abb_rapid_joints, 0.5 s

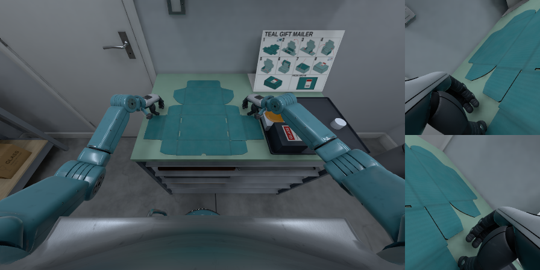R joints 45 32 -41 74 43 -42 4, 636 -236 19, 20 7 -98, 92 33 21, 27, tips 15 27 124, 21 69 126, 4 69 125. L joints 38 19 -18 74 35 -51 -11, 636 229 18, 20 -7 -98, -92 33 -21, 26, tips 15 -28 124, 21 -69 126, 4 -69 126. Torso joints 337. Base. Head 0 56. Camera 128 0 541, 56 0 -83, 0 -100 0
T_ROB_R: MoveAbsJ [44.9,32.1,-40.7,73.6,43.4,-41.6,3.6], vmax, fine, tool0;
T_ROB_R: g_MoveTo 26.9;
T_ROB_R: Set_thumb [14.6,27.4,124.0];
T_ROB_R: Set_index [21.2,69.3,125.7];
T_ROB_R: Set_middle [4.3,69.3,125.4];
T_ROB_L: MoveAbsJ [37.5,19.4,-18.0,73.6,34.6,-51.1,-11.3], vmax, fine, tool0;
T_ROB_L: g_MoveTo 26.2;
T_ROB_L: Set_thumb [14.9,-28.2,123.6];
T_ROB_L: Set_index [20.9,-69.4,125.7];
T_ROB_L: Set_middle [4.4,-69.3,125.7];
Set_torso [337.0];
Set_base [0.0,0.0,0.0];
Set_head [0.1,56.2];

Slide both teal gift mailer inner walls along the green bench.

T_ROB_R: MoveAbsJ [33.4,39.5,-37.3,92.6,36.2,-45.1,14.0], vmax, fine, tool0;
T_ROB_R: g_MoveTo 32.8;
T_ROB_R: Set_thumb [16.1,21.1,125.0];
T_ROB_R: Set_index [21.2,68.7,125.6];
T_ROB_R: Set_middle [4.3,69.1,125.4];
T_ROB_L: MoveAbsJ [24.7,23.8,-15.6,92.7,31.7,-55.5,-4.6], vmax, fine, tool0;
T_ROB_L: g_MoveTo 33.3;
T_ROB_L: Set_thumb [15.7,-21.4,125.6];
Set_base [0.0,-0.1,0.0];
Set_head [0.2,56.0];
